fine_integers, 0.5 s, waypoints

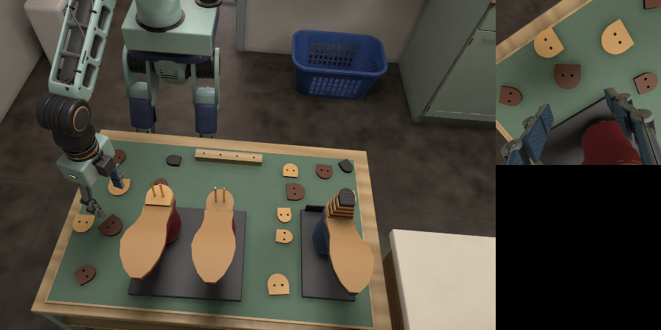R 619 -20 154, 0 1 -100, -96 29 1, 73. Base. Camera 1050 302 932, -58 0 -82, -6 100 5
61939,-1961,15389,-18732,25129,183,7316,0,0,0

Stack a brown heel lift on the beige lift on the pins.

62975,-4209,6326,-14935,27666,19,7318,4,-1,0
